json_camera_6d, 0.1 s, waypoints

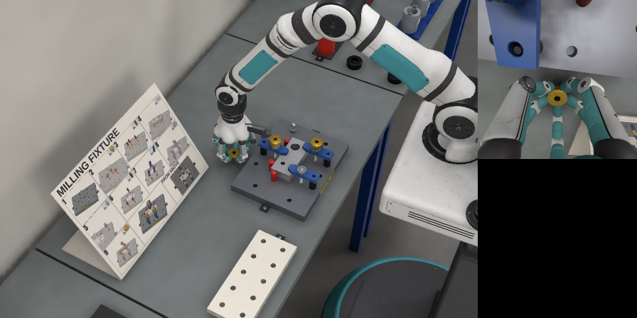R -14 -17 1958, 2 65 76, -97 20 -15, 27, tips 0 -22 145, 21 -7 146, 13 17 145, -12 18 145, -20 -7 146. Base. Camera 1497, -2 -65 -76
{"arm": {"position": [-0.014, -0.017, 1.958], "rotation": [0.244, 0.733, -0.635, -0.970, 0.197, -0.145], "gripper": 0.027, "thumb": [0.000, -0.022, 0.145], "index": [0.021, -0.007, 0.146], "middle": [0.013, 0.017, 0.145], "ring": [-0.012, 0.018, 0.145], "little": [-0.020, -0.007, 0.146]}, "base": [0.000, 0.000, 0.000]}

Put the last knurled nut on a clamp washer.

{"arm": {"position": [-0.014, -0.021, 1.953], "rotation": [0.234, 0.733, -0.638, -0.972, 0.194, -0.134], "gripper": 0.013, "thumb": [0.000, -0.008, 0.137], "index": [0.000, -0.001, 0.133], "middle": [0.001, 0.001, 0.133], "ring": [-0.001, 0.001, 0.134], "little": [0.000, 0.001, 0.133]}, "base": [0.000, 0.000, 0.000]}
